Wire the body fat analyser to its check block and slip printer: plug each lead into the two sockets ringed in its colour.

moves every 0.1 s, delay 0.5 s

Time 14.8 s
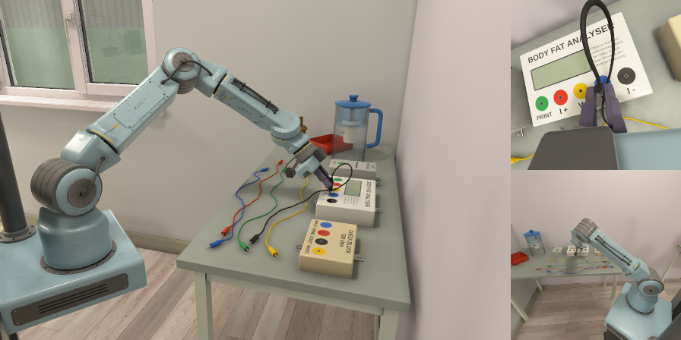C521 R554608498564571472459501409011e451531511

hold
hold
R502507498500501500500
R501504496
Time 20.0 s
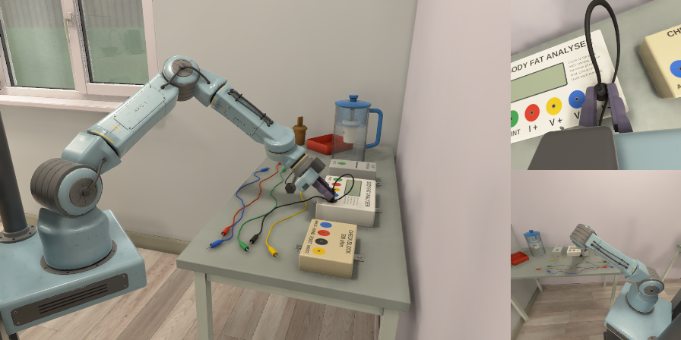C521 R554611486571563468459499409021e449536516

R489491506503500500500
R479482511505501500500
R471475514507502501500
R468474518510503501500
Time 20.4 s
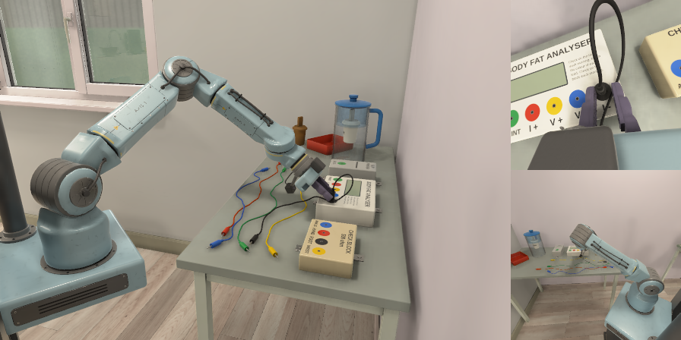C521 R554611487571563468459499409021e449536516

R473479519512504500500
R480487521514504501500
R486494521516505501500
R490500520517505501500
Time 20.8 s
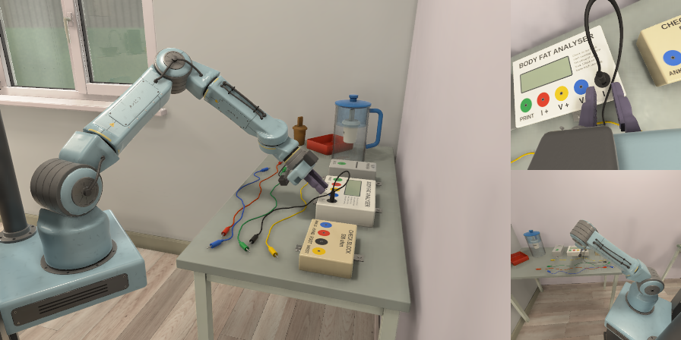C521 R545604491570565471458506410021e440527515

R491502521518505501500
R493502521519505501500
R493502521519505500500
R493502521518505500500
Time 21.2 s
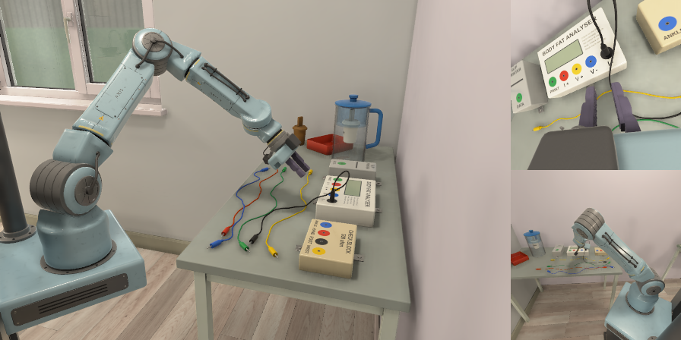C521 R536597500568571481452524416021e432517510

R493501522518505501500
R493501521518505501500
R492502521519505501500
R493501521519505501500
